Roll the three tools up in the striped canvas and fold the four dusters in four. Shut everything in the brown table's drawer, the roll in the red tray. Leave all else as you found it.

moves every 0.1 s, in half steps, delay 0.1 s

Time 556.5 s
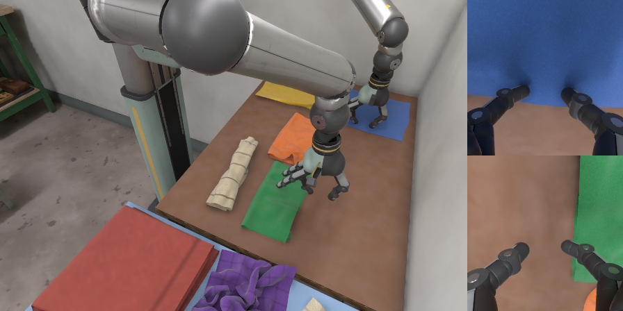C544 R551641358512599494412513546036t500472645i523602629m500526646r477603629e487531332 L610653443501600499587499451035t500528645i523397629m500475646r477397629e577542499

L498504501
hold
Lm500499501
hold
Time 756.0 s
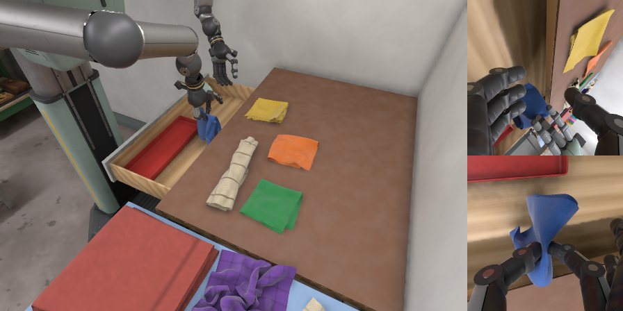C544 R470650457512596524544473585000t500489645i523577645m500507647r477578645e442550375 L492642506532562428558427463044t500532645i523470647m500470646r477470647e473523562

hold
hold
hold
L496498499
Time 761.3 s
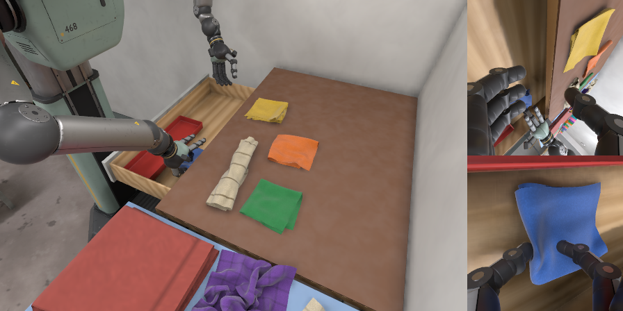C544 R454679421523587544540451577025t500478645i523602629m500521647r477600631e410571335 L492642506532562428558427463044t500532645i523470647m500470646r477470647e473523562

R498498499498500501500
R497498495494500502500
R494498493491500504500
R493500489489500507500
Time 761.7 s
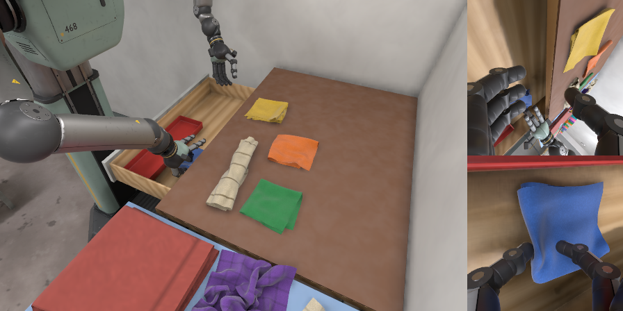C544 R454679420522588541541453578024t500478645i523603629m500520647r477600631e411570335 L492642506532562428558427463044t500532645i523470647m500470646r477470647e473523562

R493498487487498507500
R492498486486498508500
R491500488486500508500
R492500486484500508500
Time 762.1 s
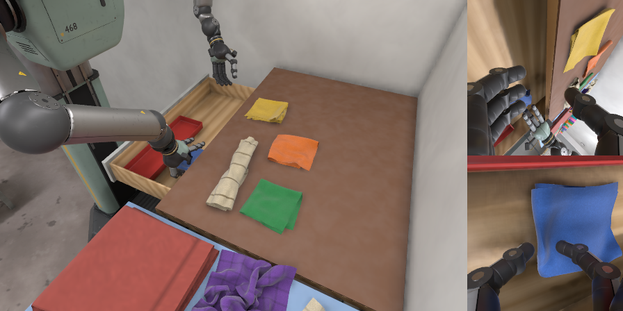C544 R453679418516593533543463583024t500478645i523603629m500520647r477600631e415568337 L492642506532562428558427463044t500532645i523470647m500470646r477470647e473523562

R492500486483500506500
R492500486485500506500
R491500488486500508500e527486524
R492498486486500508500e529486525
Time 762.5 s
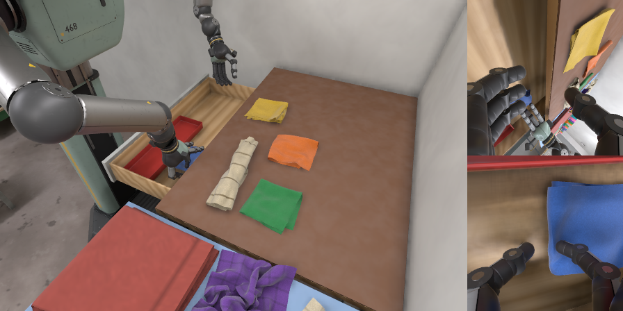C544 R451679414511597522544475586024t500478645i523603629m500520647r477601631e420566341 L492642506532562428558427463044t500532645i523470647m500470646r477470647e473523562

R490490486486500508500
R488476485486500508500
R491462488487500505500
R490456492489498505500
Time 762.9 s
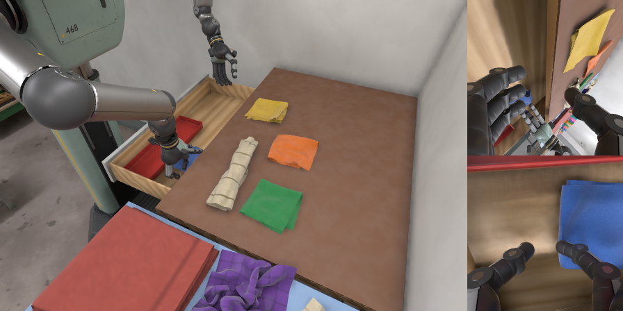C544 R449676411506599511546487588024t500478645i523603629m500520647r477601631e425562345 L492642506532562428558427463044t500532645i523470647m500470646r477470647e473523562

R494454500493494504500
R496454507498492501500
R493454512500490500500e507464502
R493454512501488498500e505464503
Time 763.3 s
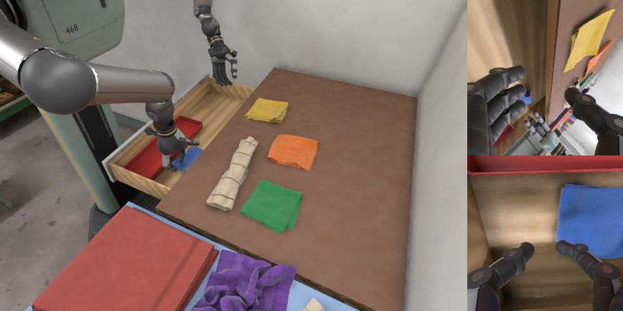C544 R448666412504600507542492591024t500478645i523603629m500520647r477601631e427555347 L492642506532562428558427463044t500532645i523470647m500470646r477470647e473523562

R495454514501488498500
R495454512502490499500
R497456511502488499500
R500460508501486498500
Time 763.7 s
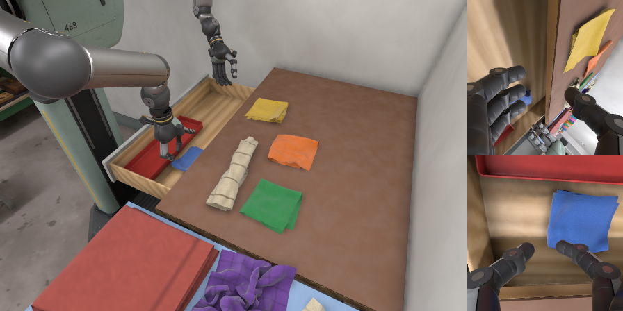C544 R447656414504600509533490594024t500478645i523603629m500520647r477601631e428548347 L492642506532562428558427463044t500532645i523470647m500470646r477470647e473523563

R497464505499484498500
R499466502498484501500
R499470502498484501500
R501472502498484501500
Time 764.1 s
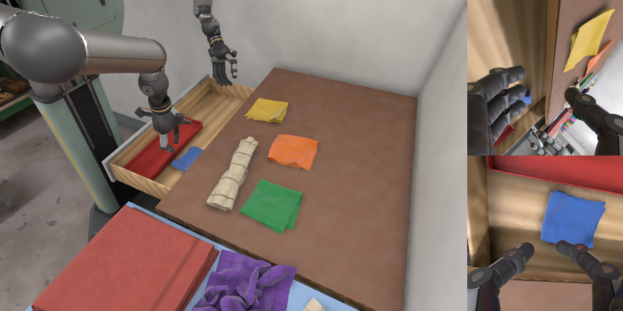C544 R447648416504600509522490597024t500478645i523603629m500520647r477601631e428542347 L492642506532562428558427463044t500532645i523470647m500470646r477470647e473523563

R500472500498484499500e504470509
R500474500498484499500
R498476501498484501500
R499476502498484501500
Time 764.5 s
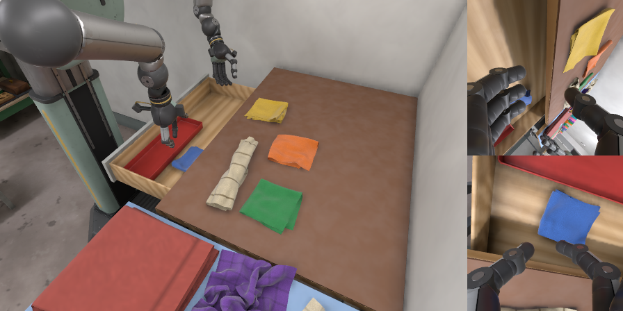C544 R448643416504600508509492599024t500478645i523603629m500520647r477601631e428536348 L492642506532562428558427463044t500532645i523470647m500470646r477470647e473523563

R500478500498484501500
R500480500498484501500
R500484500498484499500
R500486500498484499500
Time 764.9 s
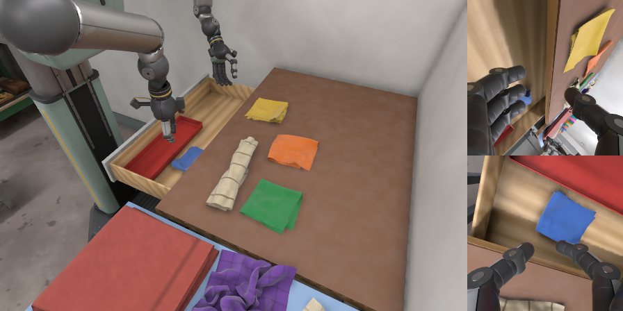C544 R448638416503600506497494600024t500478645i523603629m500520647r477601631e429532349 L492642506532562428558427463044t500532645i523470647m500470646r477470647e473523563

R499490498498486501500
R499494498498488501500
R499496498
hold
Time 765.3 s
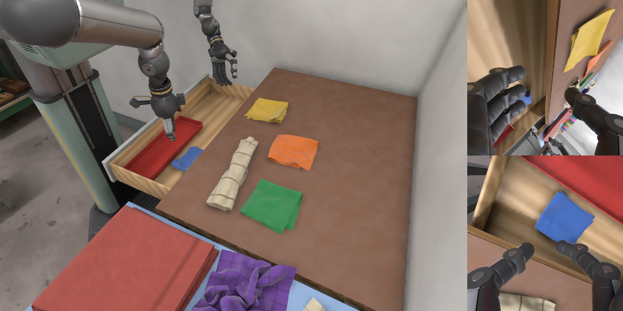C544 R448637416502600505487495599024t500478645i523603629m500520647r477601631e429530350 L492642506532562428558427463044t500532645i523470647m500470646r477470647e473523563

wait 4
L498498501
L499498502
L501498502500498500500
L501500502502498501500e489498507
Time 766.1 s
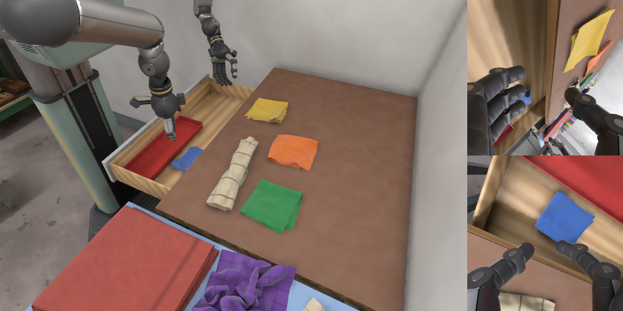C544 R448637416502600505487495599024t500478645i523603629m500520647r477601631e429530350 L492642506532562428558427463044t500532645i523470647m500470646r477470647e473523563

L499500502e484498510
L499500504502498499500e487498512
L499500504e487500514
L501502502502498501500e485500514
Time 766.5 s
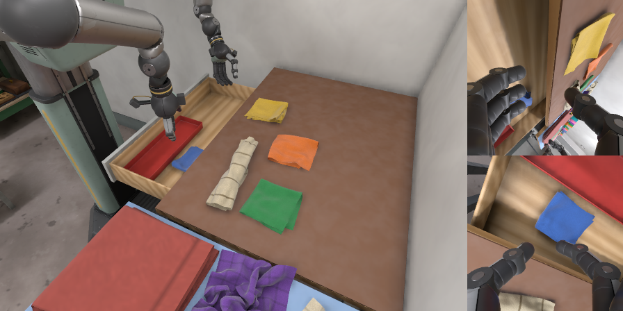C544 R448637416502600505487495599024t500478645i523603629m500520647r477601631e429530350 L492643507533563430559428463044t500532645i523470647m500470646r477470647e470522565

L501504502e483500515
L501504502501498502500e482502517
L499504502501496504500e482504517
L498504501e480504518
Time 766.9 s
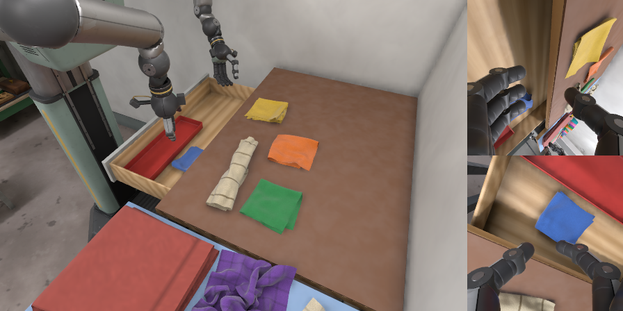C544 R448637416502600505487495599024t500478645i523603629m500520647r477601631e429530350 L493644507533564431560429463044t500532645i523470647m500470646r477470647e467523568

L497506497502498501500e478508520
L498506492503498503500e478508520
L498506492501498504500e480510518
L496508491499500504500e478516518
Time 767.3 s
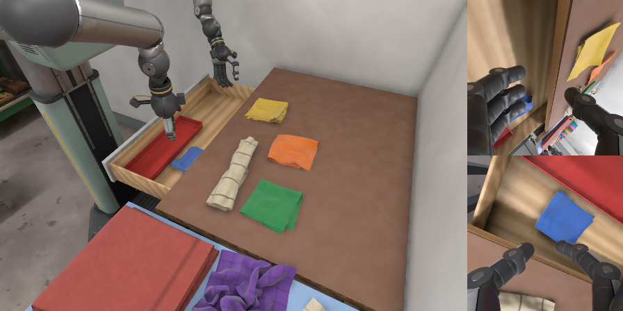C544 R448637416502600505487495599024t500478645i523603629m500520647r477601631e429530350 L493645507533566432563431464044t500532645i523470647m500470646r477470647e462524572

L495508487499500504500e480516518
L493508481500500506500e480520518
L492508477500502506500e482522517
L492508475500504506500e484524517
